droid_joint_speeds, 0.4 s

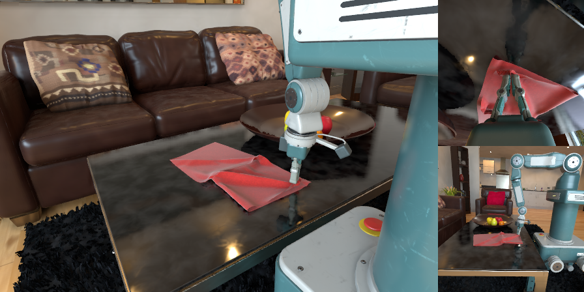R joints 15 83 114 -2 -22 139, 330 -79 474, 10 -2 -100, -47 88 -6, 2. Base. Camera -49 347 790, 80 -46 -38, -52 -85 -5

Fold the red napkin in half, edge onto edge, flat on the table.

[0.14, 0.00, 0.00, -0.04, 0.00, -0.10, 1.00, 0.000, 0.000, 0.000]
